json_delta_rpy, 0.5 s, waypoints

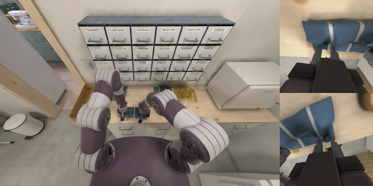R 362 -33 30, 5 -1 -100, -16 -99 0, 30. L 381 131 33, 4 2 -100, -15 -99 -2, 30. Base. Head 0 52. Camera 18 0 806, 62 0 -78, 0 -100 0

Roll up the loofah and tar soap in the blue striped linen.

{"right": {"position": {"x": -2.9, "y": -2.2, "z": 32.0}, "rotation": {"roll": 0.5, "pitch": 2.9, "yaw": 0.1}, "grip": 0.37}, "left": {"position": {"x": -1.9, "y": 2.3, "z": 30.5}, "rotation": {"roll": 0.5, "pitch": 2.9, "yaw": 0.0}, "grip": 0.37}, "base": {"forward": 0.0, "left": 0.1, "turn_left": 0.0}, "head": {"pan": 0.1, "tilt": 0.0}}
